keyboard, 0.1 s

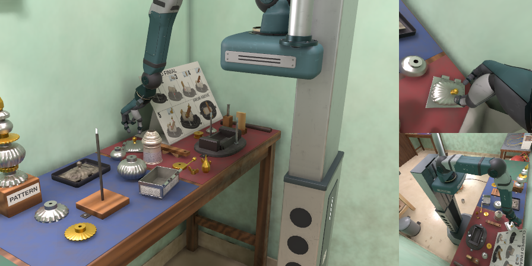R -254 538 1483, 11 99 4, -88 8 46, 21, tips 16 22 125, 15 72 125, 7 43 74. Base. Camera 611, 0 35 94, 100 -1 0

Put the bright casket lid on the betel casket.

> k1 e2 j2
